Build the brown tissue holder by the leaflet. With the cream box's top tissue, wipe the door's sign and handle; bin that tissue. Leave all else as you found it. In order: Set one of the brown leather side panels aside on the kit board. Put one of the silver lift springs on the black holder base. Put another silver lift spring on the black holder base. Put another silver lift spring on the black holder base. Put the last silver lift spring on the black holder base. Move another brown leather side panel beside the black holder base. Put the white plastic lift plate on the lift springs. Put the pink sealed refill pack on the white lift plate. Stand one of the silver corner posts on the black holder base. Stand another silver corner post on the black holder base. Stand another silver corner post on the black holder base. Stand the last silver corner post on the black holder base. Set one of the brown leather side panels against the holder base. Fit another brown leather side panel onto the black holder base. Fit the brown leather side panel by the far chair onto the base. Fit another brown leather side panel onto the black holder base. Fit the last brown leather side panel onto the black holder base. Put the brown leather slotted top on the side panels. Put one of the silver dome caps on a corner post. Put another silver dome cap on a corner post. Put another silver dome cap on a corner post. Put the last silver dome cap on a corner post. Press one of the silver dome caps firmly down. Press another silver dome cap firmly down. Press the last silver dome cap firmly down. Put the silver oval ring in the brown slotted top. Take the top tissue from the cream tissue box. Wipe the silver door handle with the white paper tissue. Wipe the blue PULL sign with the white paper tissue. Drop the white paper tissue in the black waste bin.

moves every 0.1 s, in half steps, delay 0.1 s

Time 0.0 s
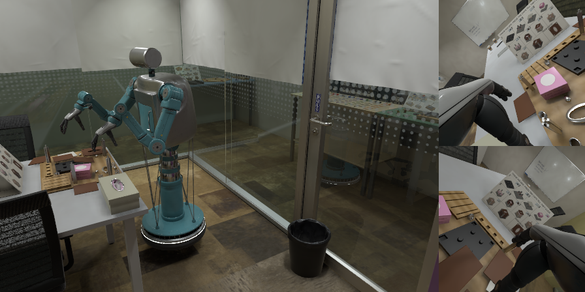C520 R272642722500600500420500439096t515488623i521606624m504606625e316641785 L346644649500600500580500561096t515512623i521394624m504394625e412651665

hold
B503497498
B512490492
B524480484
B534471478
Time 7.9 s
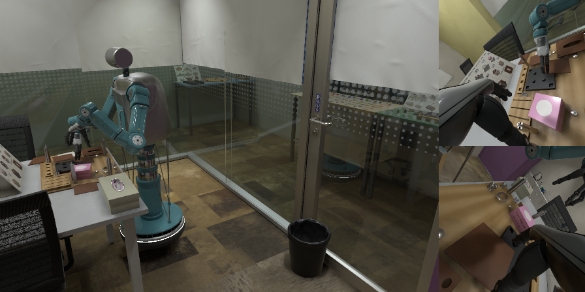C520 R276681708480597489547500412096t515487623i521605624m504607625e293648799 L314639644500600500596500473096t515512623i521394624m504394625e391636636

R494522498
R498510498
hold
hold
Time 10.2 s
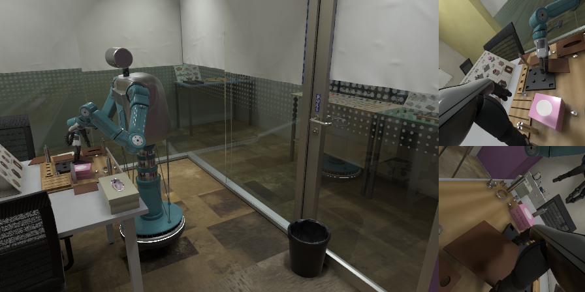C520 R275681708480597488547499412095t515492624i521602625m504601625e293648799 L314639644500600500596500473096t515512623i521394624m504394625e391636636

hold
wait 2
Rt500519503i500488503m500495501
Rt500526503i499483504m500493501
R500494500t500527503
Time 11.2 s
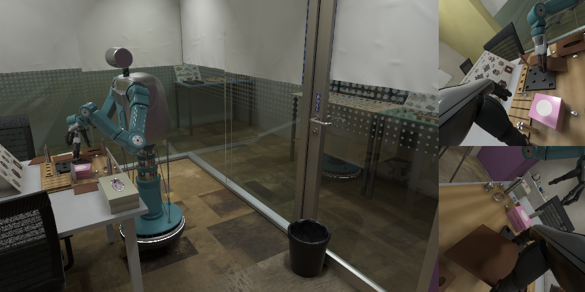C520 R275677708481597488547499412093t515493624i521602625m504600625e291647799 L314639644500600500596500473096t515512623i521394624m504394625e391636636

hold
hold
hold
R498472498498500498500e496500494 L490482509502510502500t500495501i500505501m500506500
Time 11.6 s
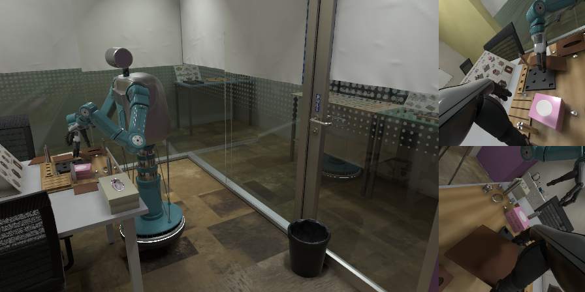C520 R275675708481597488547499412093t514493624i521602625m504600625e290647798 L314639644500600500596500473096t515512623i521394624m504394625e391636636

R494446496492500494500e489494491 L479466521504520504500t500489501i500511501m500511500e473478477
R485440491479500481500e490494497 L460466538510532507500t500489501i500512501m500512500e463474478
R477446485468498470500e498498502 L447474551515542511500t500488500i500512500m500512500
R473454481460498464500 L439480559517550513500t500488500i500511500m500512500
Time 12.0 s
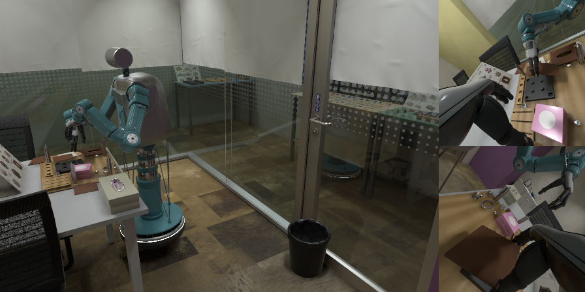C520 R273665706489597478546485413093t514493624i521602625m504600625e289646797 L308633650496600505590506457080t515501624i521406626m504405625e385633633

R471458480458500462500 L437480560517552515500t500488500i500511500m500512500
R473460479458500460500t502526502 L435478560517552515500t500487500i500511500m500512500
R473462479458500460500 L435478560517550515500t500489500i500511500m500512500
R473464479458502462500 L435480560517550515500t500490500i500512500m500512500
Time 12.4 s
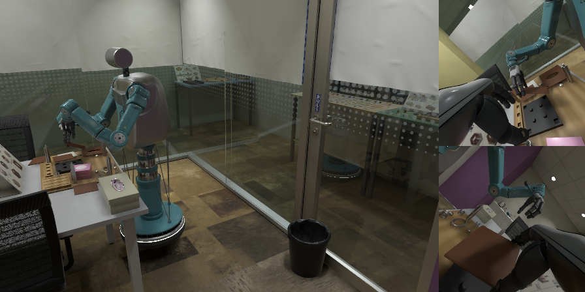C520 R268654700519582447535443425093t515493624i521602625m504600625e291647794 L292628665491597522563523426047t515485624i521422626m504422625e364631637

R475464477458502462500 L437480560517550515500t500491500i500506500m500505500
R477464477458500464500e502500466 L437480560515550515500t500498500i500505500m500505500
R477466479460500466500t502524503e491492474 L439482555515548513500t500497500
R479472483466500470500e489490481 L449484549513540511500i500503499m500502499
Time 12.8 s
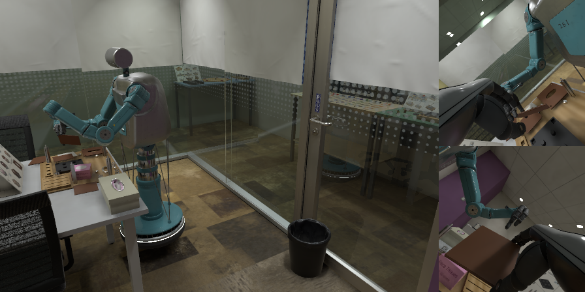C520 R264646695536559427518419444093t515493624i521602625m504600625e292648789 L281624676491593535533536413034t515478625i521429626m504429625e350628642

R485478487475500477500e491492482 L462488536509530510500t500491498i500507498m500503499e451464517
R493488490487500487500e495496490 L479494519504516506500t500499500i500501500m500501500e476474501
R498496496496500496500 Li500498501m500500501
Rt501526502 Lt500503501
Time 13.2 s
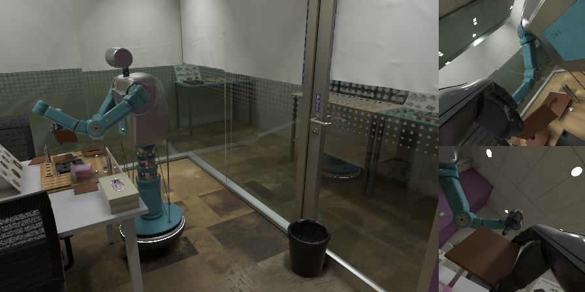C520 R261642692543541420506410457093t515493624i521602625m504599625e290646785 L274622683494591542514542410028t515475624i521433625m504431625e339620646

Lm500499500
hold
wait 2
Rt501524503m501494501 L502500498
hold
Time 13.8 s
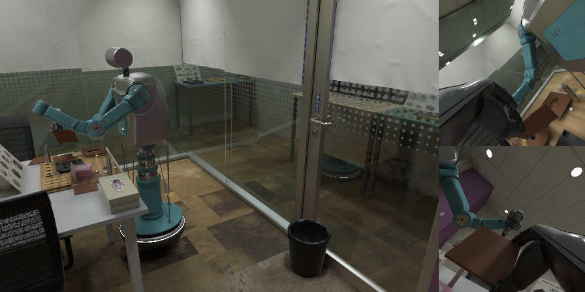C520 R261642692543541420507410457092t515493624i521602625m504599625e290646785 L274622683493591542515542410030t515476625i521431626m504431625e339620646

Rt501523502i499484503
Rt501525502i499483503
hold
L498508506500502500500
